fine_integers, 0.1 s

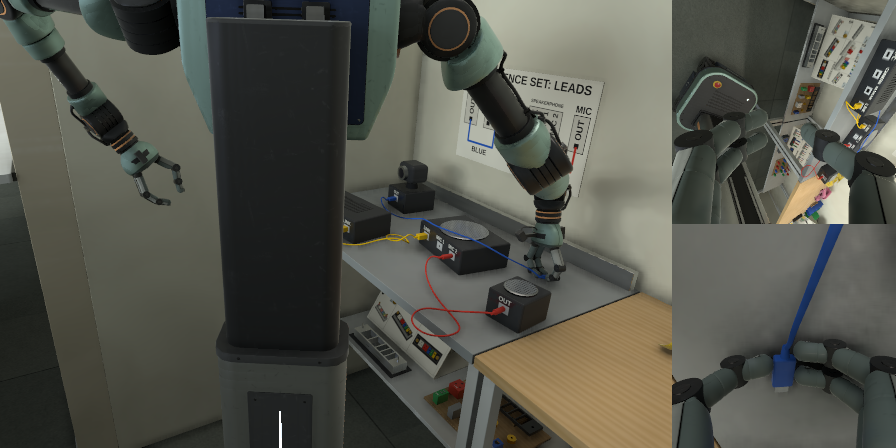R 339 -599 3, -21 -6 -98, 94 26 -22, 16, tips 0 -17 130, 12 16 130, -12 16 130. L 375 347 177, 13 -57 -81, 59 -62 52, 30, tips 0 24 146, 12 -23 147, -12 -23 147. Base. Camera -798 -96 608, 92 2 -39, 4 -100 3
33864,-59878,268,-18145,-23889,2612,1586,0,-1729,13040,1151,1554,13034,-1151,1580,13036,37513,34669,17745,23824,8339,-940,2960,0,2392,14563,1151,-2278,14679,-1152,-2278,14679,0,0,0

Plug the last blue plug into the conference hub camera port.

33603,-59940,-120,-18721,-24659,826,1567,0,-1655,12879,1152,1578,13050,-1151,1583,13057,37430,34608,17803,23823,8334,-929,3025,0,2436,14596,1152,-2312,14688,-1151,-2312,14688,12,9,-4
